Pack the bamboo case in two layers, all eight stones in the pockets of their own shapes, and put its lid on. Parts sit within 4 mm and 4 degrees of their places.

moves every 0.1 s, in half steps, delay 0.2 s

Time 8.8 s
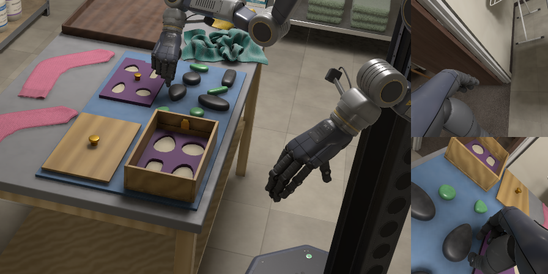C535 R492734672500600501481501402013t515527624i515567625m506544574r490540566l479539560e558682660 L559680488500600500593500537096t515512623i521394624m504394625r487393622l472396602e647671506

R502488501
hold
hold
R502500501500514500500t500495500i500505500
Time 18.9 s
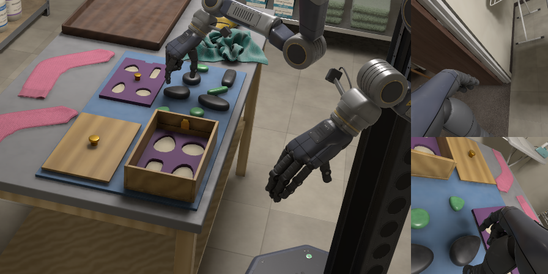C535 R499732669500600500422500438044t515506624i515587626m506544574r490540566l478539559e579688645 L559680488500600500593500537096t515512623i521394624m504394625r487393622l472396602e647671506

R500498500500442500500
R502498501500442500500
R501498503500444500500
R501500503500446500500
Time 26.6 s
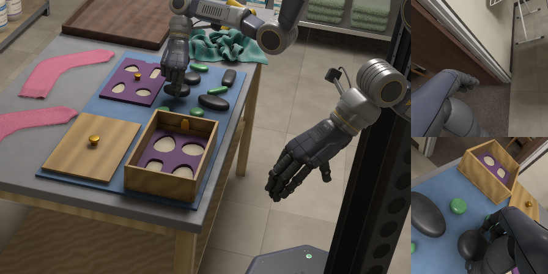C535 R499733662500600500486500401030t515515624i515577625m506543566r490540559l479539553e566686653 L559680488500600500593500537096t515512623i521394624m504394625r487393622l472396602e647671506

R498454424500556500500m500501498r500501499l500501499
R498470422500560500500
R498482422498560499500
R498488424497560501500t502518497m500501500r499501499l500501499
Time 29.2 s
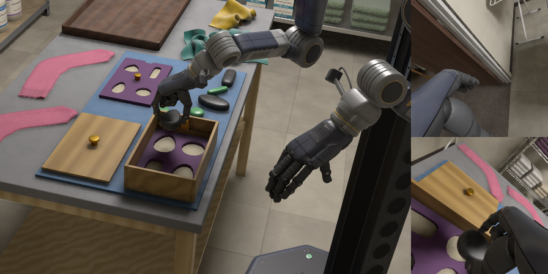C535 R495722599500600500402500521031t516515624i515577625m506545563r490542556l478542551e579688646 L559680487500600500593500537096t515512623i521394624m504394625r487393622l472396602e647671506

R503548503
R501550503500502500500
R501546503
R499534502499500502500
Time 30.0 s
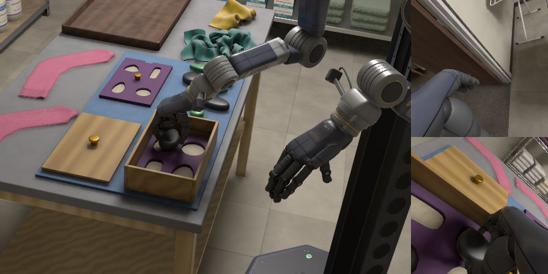C535 R495739600500600500403500523031t516515624i515577625m506545563r490542556l478542551e582688646 L559680487500600500593500537096t515512623i521394624m504394625r487393622l472396602e647671506

Rt500497500i500503500
Rt500497500i500503500
hold
Rt500499500m500499504r500500503l500499501
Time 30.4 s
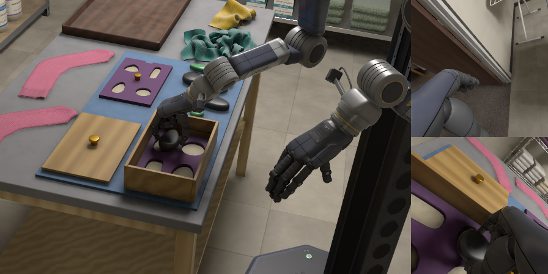C535 R495739600500600500403500523036t515512624i515581626m506545563r490542556l478542551e582688646 L559680487500600500593500537096t515512623i521394624m504394625r487393622l472396602e647671506

Rm500498507r500499504l501498505
Rm500498508r500499507l500499504
Rm500500506l500500504
R501498503502500510500m500500504r500500504l500499504
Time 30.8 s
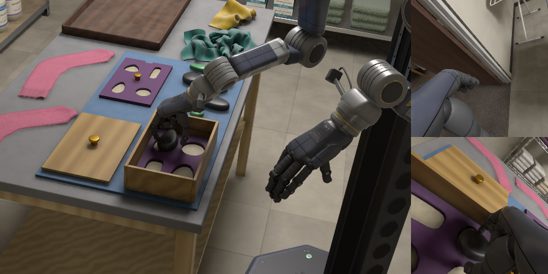C535 R495739600500600500403500523037t515511624i515582626m506543568r490541559l478540554e582688646 L559680487500600500593500537096t515512623i521394624m504394625r487393622l472396602e647671506

R501496503504500520500r500500502l501499504
R502494501505500527500m500500502r500500502l501499503
R501494503508500530500r500500502
R501496503507500532500
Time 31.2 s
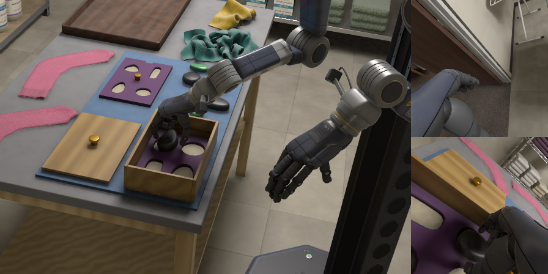C535 R495738600490600502403490523037t515511624i515582626m506543573r490540564l478539558e586688646 L559680487500600500593500537096t515512623i521394624m504394625r487393622l472396602e647671506

R499496502507500532500
R500496500505500527500
R499496502503500521500
R501496503503500512500
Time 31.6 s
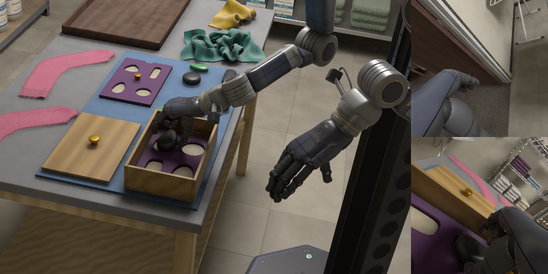C535 R494737600468594508408467521038t515510624i515582626m506543574r490540566l479539559e590688648 L559680487500600500593500537096t515512623i521394624m504394625r487393622l472396602e647671506

hold
hold
hold
R500488504497500492500
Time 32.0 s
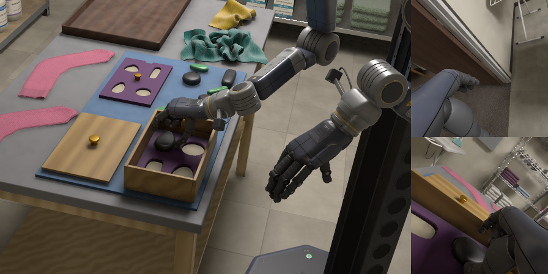C535 R493736600460591509411459521037t515510624i515582626m506543574r490540566l479539559e591688648 L559680487500600500593500537096t515512623i521394624m504394625r487393622l472396602e647671506

R501472507495500482500
R502452519493500472500
R502440534493496464500t499496500i500505500
R508438559492492461500t499493500i500507500
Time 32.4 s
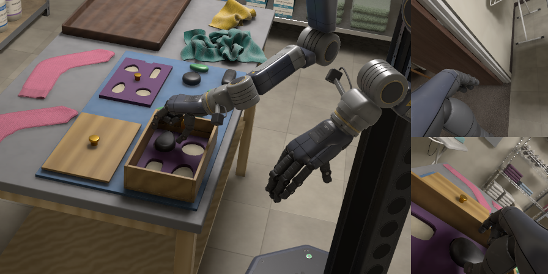C535 R494733601469595507408468522037t515511624i515582626m506543574r490540566l479539559e591687647 L559680487500600500593500537096t515512623i521394624m504394625r487393622l472396602e647671506

R512444583494488466500t500494500
R515460597496484476500i500503500
R516476604499484484500
R517488607500484491500e537492473
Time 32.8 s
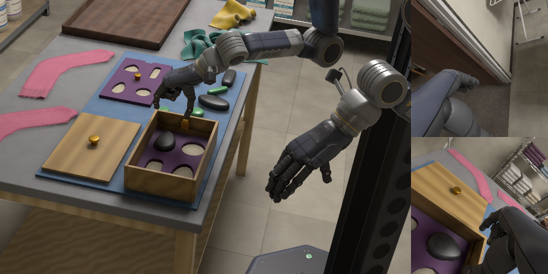C535 R496720615494600501402494517046t515505624i515589626m506543574r490540566l479539559e596687645 L559680487500600500593500537096t515512623i521394624m504394625r487393622l472396602e647671506

R516496609500484496500
R516500609500484500500
R516500609502484501500
R518500610502486501500
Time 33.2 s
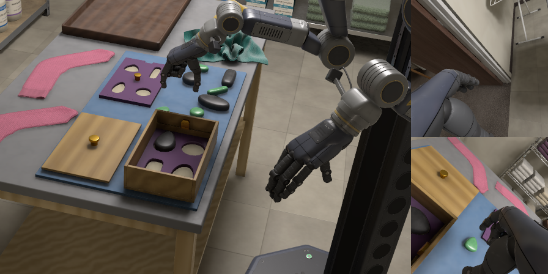C535 R500718638500600499400500505047t515504624i515589626m506543574r490540566l479539559e602685640 L559680487500600500593500537096t515512623i521394624m504394625r487393622l472396602e647671506

R518502610500484500500
R516504609500484500500
R517508607500484500500
R517518607501484498500
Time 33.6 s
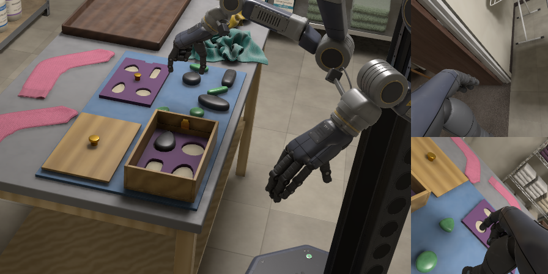C535 R504718662500600499400500494047t515504624i515589626m506543574r490540566l479539559e596686637 L559680487500600500593500537096t515512623i521394624m504394625r487393622l472396602e647671506

R515526602502486501500
R513538587502488501500
R512548569500490500500
R509544542
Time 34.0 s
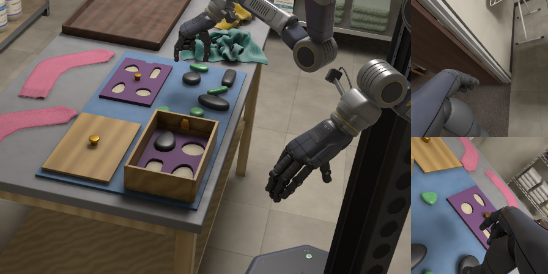C535 R507723684499600499401499483047t515504624i515589626m506543574r490540566l479539559e583688640 L559680488500600500593500537096t515512623i521394624m504394625r487393622l472396602e647671506

R503534517503498499500
R503518503
hold
hold
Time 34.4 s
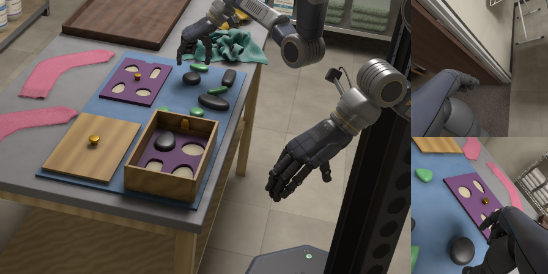C535 R508732692500600500402500479047t515504624i515589626m506543574r490540566l479539559e580688642 L559680488500600500593500537096t515512623i521394624m504394625r487393622l472396602e647671506

hold
hold
hold
hold
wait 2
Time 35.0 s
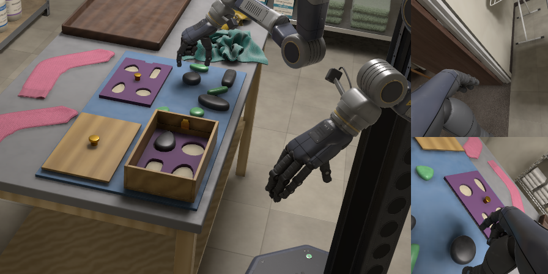C535 R508732692500600500402500479047t515504624i515589626m506543574r490540566l479539559e580688642 L559680488500600500593500537096t515512623i521394624m504394625r487393622l472396602e647671506

R501512498
R502528496
R502540496
R503544499t500504500i501497500
R502538501499500502500t500512500i501489500
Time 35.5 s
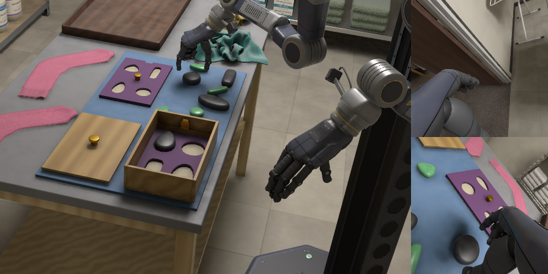C535 R508737691500600500402500479047t515504624i515589626m506543574r490540566l479539559e581688641 L559680488500600500593500537096t515512623i521394624m504394625r487393622l472396602e647671506

R502528501i500489500
R502514501t499500500i499500500
Rt500504500i500496500m500500499r500500499l500500499
Rt500511499i501489499m500500497r500500497l500500497
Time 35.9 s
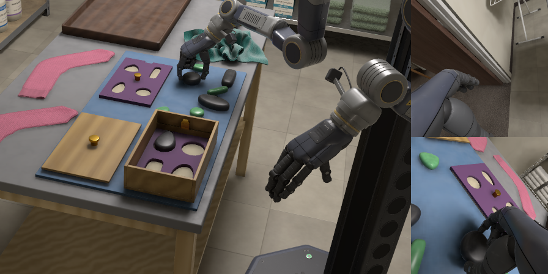C535 R508743691500600500402500479036t515512625i515582626m506543574r490540566l479539559e581688641 L559680488500600500593500537096t515512623i521394624m504394625r487393622l472396602e647671506

Rt501518498i502483498l501500497
Rm500500497r500500497
Rt501518497i501482497m500500497r500500497l501501497
R502496501t501518497m500500497
R502482501m500500497r500500497
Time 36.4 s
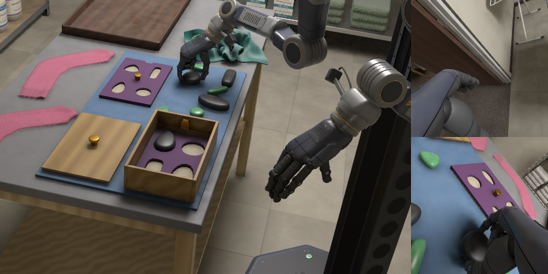C535 R508743691500600500402500479033t515513624i516580626m506543571r490540563l479539556e581688641 L559680488500600500593500537096t515512623i521394624m504394625r487393622l472396602e647671506

R501464498500498500500m500500497r500501497l500500498
R501442487500496500500
R502426472500492500500m500500497r500501497l500501498
R503424451500486500500
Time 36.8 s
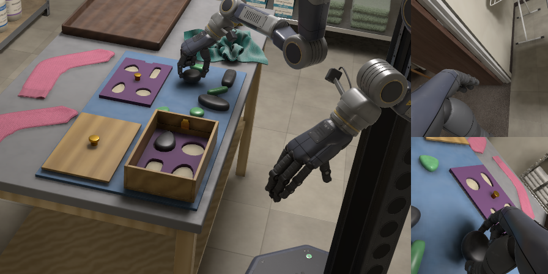C535 R508738691500600500402500478033t515514624i515580625m506544567r490541559l479540553e582688641 L559680488500600500593500537096t515512623i521394624m504394625r487393622l472396602e647671506

R504432429500480500500
R505448412500476500500m500501498r499501499l500501499
R506464401498474499500
R506480397498472499500
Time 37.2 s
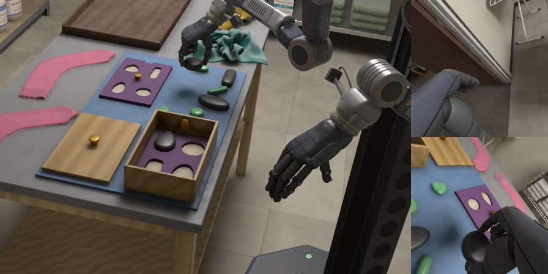C535 R508723678500600500406500467033t515514624i515580625m506544564r490541557l479541552e588688639 L559680488500600500593500537096t515512623i521394624m504394625r487393622l472396602e647671506

R507492395500472500500
R507498395499472502500
R507498395497470501500
R506498397498470499500
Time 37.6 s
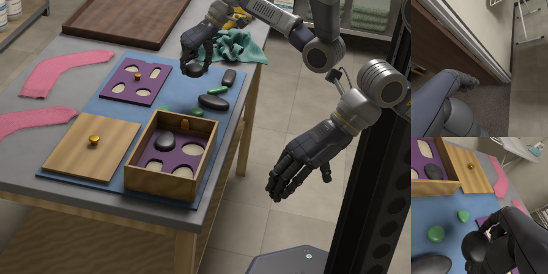C535 R509719655500600501415500448034t515514624i515580625m506545563r490542556l478542551e597686638 L559680488500600500593500537096t515512623i521394624m504394625r487393622l472396602e647671506

R506498397498472499500
R505498394499472502500
R505500394499472502500
R507502395498472499500
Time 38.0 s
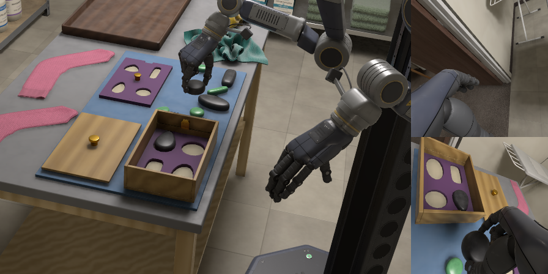C535 R510719631500600500428500430034t515514624i515580625m506545563r490542556l478542551e600686641 L559680487500600500593500537096t515512623i521394624m504394625r487393622l472396602e647671506

R505502399498472499500
R505504408500474500500
R505506423499478502500
R503508446497484501500
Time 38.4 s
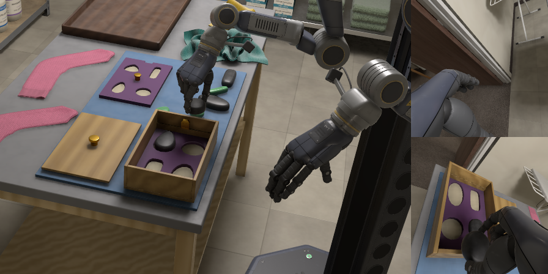C535 R511720608501600500445500417034t515514624i515580625m506545563r490542556l478542551e595687644 L559680487500600500593500537096t515512623i521394624m504394625r487393622l472396602e647671506

R504510469498490499500
R502506486
hold
R501498503499500502500
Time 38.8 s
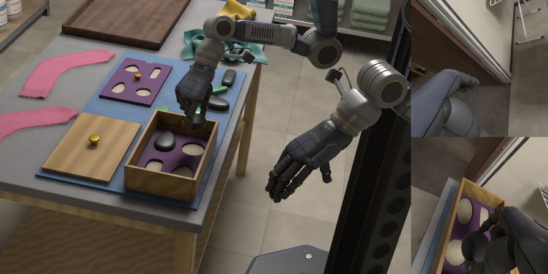C535 R512722597501600500454500411034t515514624i515580625m506545563r490542556l478542551e592687645 L559680487500600500593500537096t515512623i521394624m504394625r487393622l472396602e647671506

hold
R501500503
R501512503
R503526503
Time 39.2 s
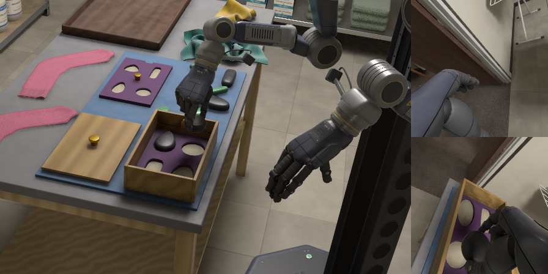C535 R512722597500600500454500411034t515514624i515580625m506545563r490542556l478542551e592687645 L559680487500600500593500537096t515512623i521394624m504394625r487393622l472396602e647671506

R503540503
R504550502
R504554502
R503550503
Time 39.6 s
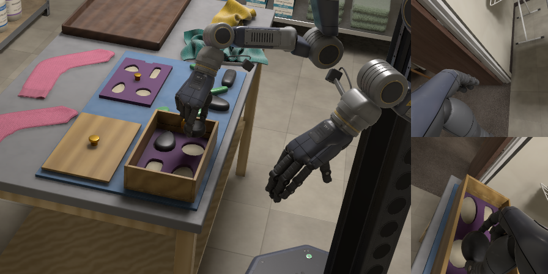C535 R512730597500600500454500411034t515514624i515580625m506545563r490542556l478542551e594687645 L559680487500600500593500537096t515512623i521394624m504394625r487393622l472396602e647671506

R501536503
R502524501t501514498i502487498
R502510501t500505500i500495500
Rt500499500i500501500
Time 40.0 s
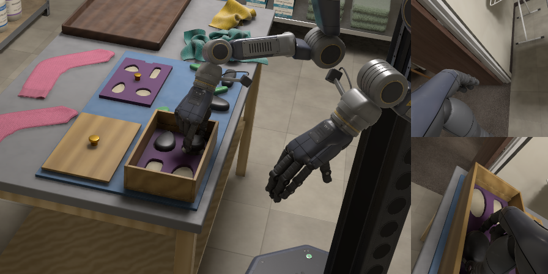C535 R512739597500600500454500411034t515514624i515580625m506545563r490542556l478542551e594687645 L559680487500600500593500537096t515512623i521394624m504394625r487393622l472396602e647671506

Rt500498500i500502500
Rt500497500i500503500
Rt500497500i500503500
Rt500497500m500499503r500499502l500499501
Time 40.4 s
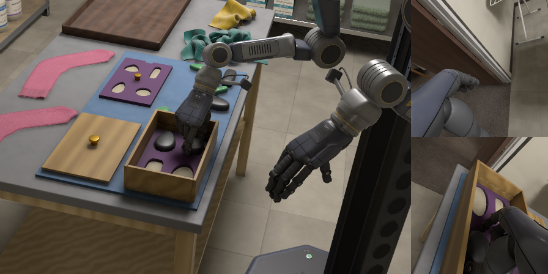C535 R512740597500600500454500411037t515512624i515582625m506545563r490542556l478542551e594687645 L559680487500600500593500537096t515512623i521394624m504394625r487393622l472396602e647671506

Rm500500506r501497503l500499503
Rm500500506r500499506l500499503
Rm500500506r500500504l501498505
Rm500499505r500499503l500500503
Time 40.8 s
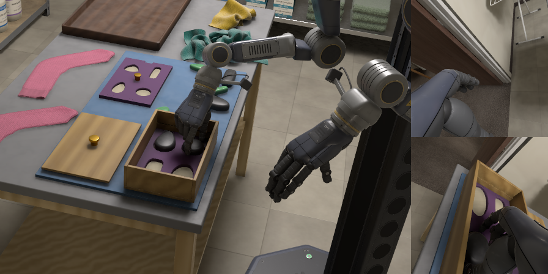C535 R512740597500600500454500411041t515509624i515585625m506544568r490540560l478541554e594687645 L559680487500600500593500537096t515512623i521394624m504394625r487393622l472396602e647671506

Rm500499504r500500502l500500503
Rr500500502l500500502
Rr500500502
Rr500500502
R501496503r500500502l501500501
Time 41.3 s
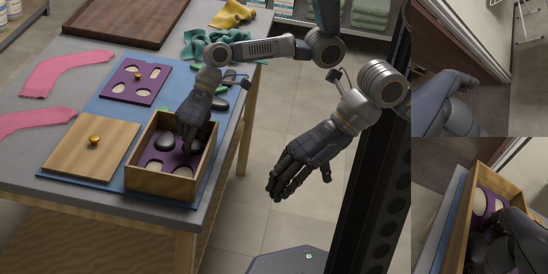C535 R512740597500600500454500411041t515508624i515585625m506543574r490540564l478540558e594687645 L559680487500600500593500537096t515512623i521394624m504394625r487393622l472396602e647671506

R501482503
R502464505
R503440512
R505420522t500499500i500502500
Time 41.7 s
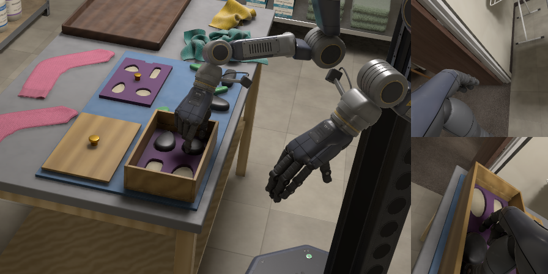C535 R512736598500600500454500411041t515508624i515585625m506543574r490540566l479540559e595687645 L559680487500600500593500537096t515512623i521394624m504394625r487393622l472396602e647671506

R510414544
R515422567500498500500
R520440586t500499500
R523460599
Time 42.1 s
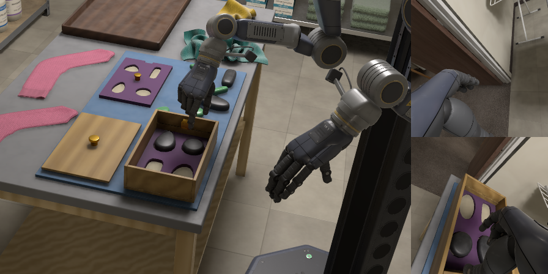C535 R514719607499600500454499411042t515508624i515587625m506543574r490540566l479540559e596687644 L559680487500600500593500537096t515512623i521394624m504394625r487393622l472396602e647671506

R524480606501498498500e503500475
R522494609501496498500
R522504609
R523514608
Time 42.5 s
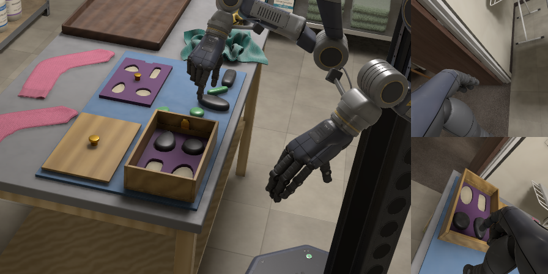C535 R519713629499600500456500410043t515507624i515587625m506543574r490540566l479540559e597687639 L559680487500600500593500537096t515512623i521394624m504394625r487393622l472396602e647672506

R524528606500498500500
R523544599
R517558578501498498500
R511566553501498498500
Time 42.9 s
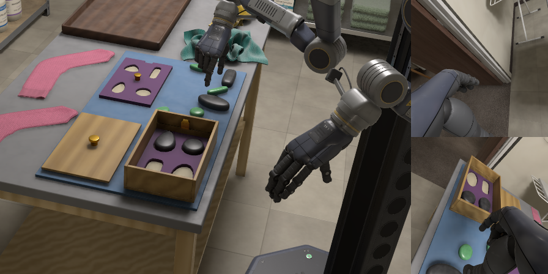C535 R524719651499600499457499410043t515507624i515587625m506543574r490540566l479540559e593687638 L559680487500600500593500537096t515512623i521394624m504394625r487393622l472396602e647671506

R506558529
R505540513
R503520503
hold
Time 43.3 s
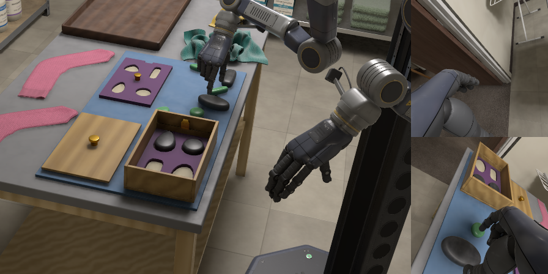C535 R525731659500600499458499409043t515507624i515587625m506543574r490540566l479540559e591688638 L559680488500600500593500537096t515512623i521394624m504394625r487393622l472396602e647671506

hold
hold
R500512500
R500526500
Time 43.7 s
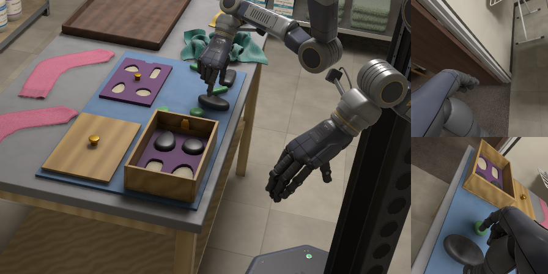C535 R525732659500600500457500409043t515507624i515587625m506543574r490540566l479540559e591688638 L559680487500600500593500537096t515512623i521394624m504394625r487393622l472396602e647671506

R502538501
R502544501t500504500i500496500
R502538501t500512500i500488500
R502526501i500488500
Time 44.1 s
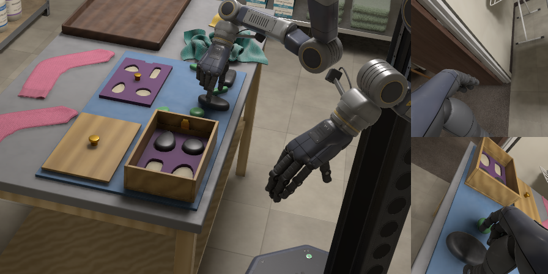C535 R525740658500600500457500410042t515508624i515586625m506543574r490540566l479540559e591688638 L559680487500600500593500537096t515512623i521394624m504394625r487393622l472396602e647671506

R502514501t500501500i500499500
Rt500505499i501495499m500500499r500500499
Rt501512498i502488498m500500497r500500497l500500497
Rt501517497i502483497
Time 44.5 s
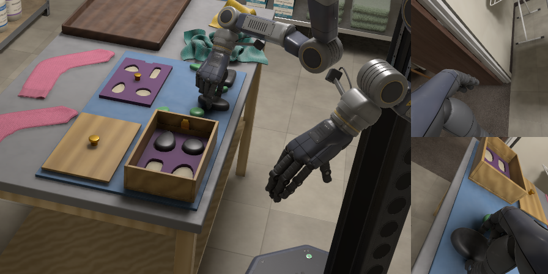C535 R525743658500600500457500410032t515514624i515579625m506543573r490540566l479540559e591688638 L559680487500600500593500537096t515512623i521394624m504394625r487393622l472396602e647671506

Rt501516498m500500497r500500497
Rt501518497i501482497m500500497r500500497l501501498
R502496501m500500497l501501498
R502482501m500500497r500500497l500501498
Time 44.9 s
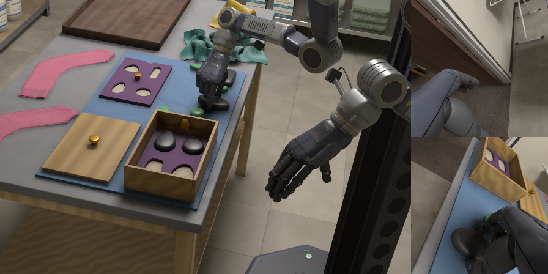C535 R525743658500600500457500410029t515516624i515577625m506543569r490540562l479540556e591688638 L559680488500600500593500537096t515512623i521394624m504394625r487393622l472396602e647671506

R501464498m500500497r500500497l500500498
R496442489500506500500
R494424475500512500500m500500497r500501498l500501498
R490422451500520500500
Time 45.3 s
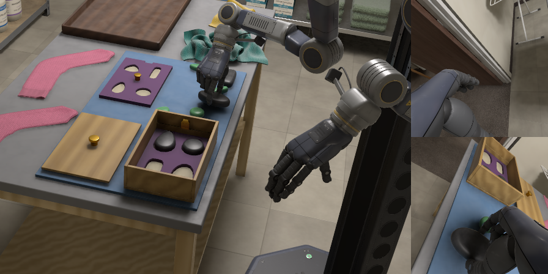C535 R524736657500600500456500410029t515516624i514577625m506543566r490540559l479541553e592687637 L559680488500600500593500537096t515512623i521394624m504394625r487393622l472396602e647671506

R484432429500530500500
R480448414500538500500m500501499r500501499l500500499
R477464406500542500500
R475480401499544502500e554480498
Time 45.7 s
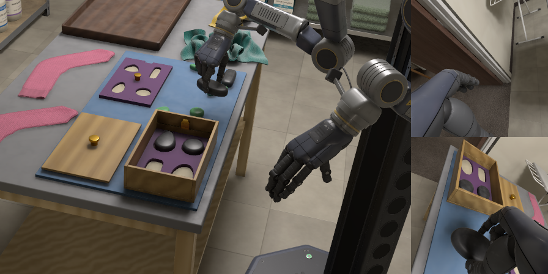C535 R521722643500600501438501422029t515516624i514577625m506543564r490541557l478542552e602685636 L559680488500600500593500537096t515512623i521394624m504394625r487393622l472396602e647671506

R474492398499544502500m500501499r499501499
R474496398499546502500
R475498396499546502500
R475498396497546501500
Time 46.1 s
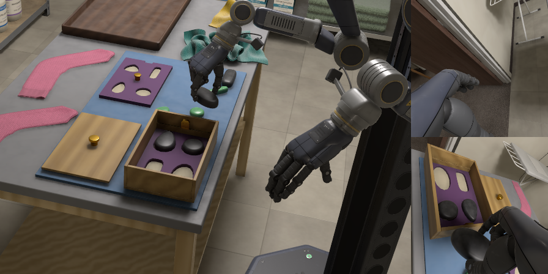C535 R515719620501600501416501446030t515516624i514577625m506545562r490542556l478542551e611682637 L559680487500600500593500537096t515512623i521394624m504394625r487393622l472396602e647671506

R474498398497544501500
R476498399500544500500
R475500401500544500500
R476502405499544502500
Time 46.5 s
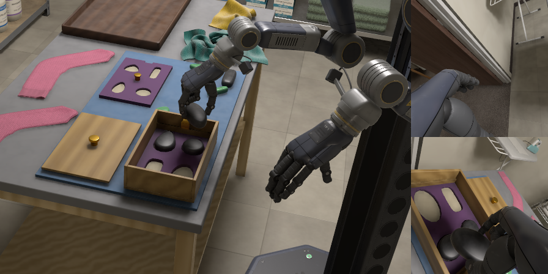C535 R510719597501600501403501476030t515516624i514577625m506545562r490542556l478542551e600686643 L559680487500600500593500537096t515512623i521394624m504394625r487393622l472396602e647671506

R477504408499542502500
R480502416497540501500e333480476
R480502425497536501500e380472445
R487504441498526499500
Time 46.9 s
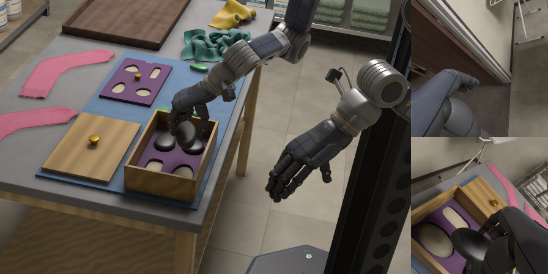C535 R504721577500600501400500507030t515516624i514577625m506545562r490542556l478542551e563686645 L559680488500600500593500537096t515512623i521394624m504394625r487393622l472396602e647672506

R494504464498516499500
R499504484
R501500498497502501500
hold
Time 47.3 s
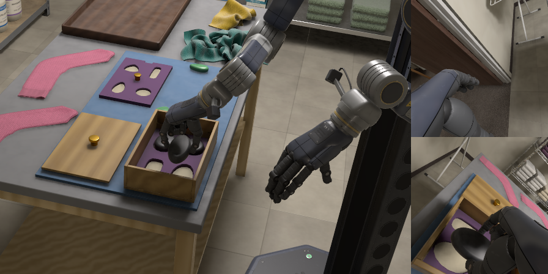C535 R502722568500600501402500521030t515516624i514577625m506545562r490542556l478542551e552682637 L559680487500600500593500537096t515512623i521394624m504394625r487393622l472396602e647672506

hold
hold
hold
R499510502500502500500
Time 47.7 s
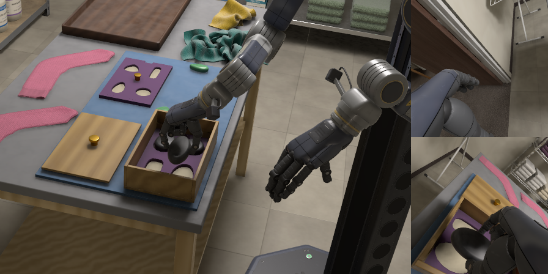C535 R502722568500600500402500521030t515516624i514577625m506545562r490542556l478542551e552682637 L559680487500600500593500537096t515512623i521394624m504394625r487393622l472396602e647672506

R499524502
R501538503500502500500
R501548503
R501550503
